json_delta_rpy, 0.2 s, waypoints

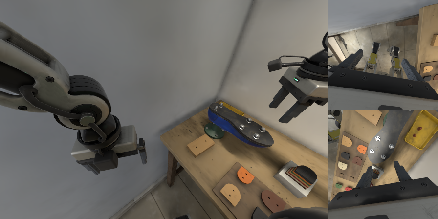R 304 -432 244, 0 0 -100, 90 -43 0, 60. L 271 68 182, 0 0 -100, 0 -100 0, 110. Base. Camera 122 -17 492, 72 -16 -67, -21 -98 0

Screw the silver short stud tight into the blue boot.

{"right": {"position": {"x": 0.3, "y": -0.1, "z": 9.3}, "rotation": {"roll": 0.0, "pitch": 0.1, "yaw": 0.0}}, "left": {"position": {"x": 0.0, "y": -0.1, "z": 0.0}}}
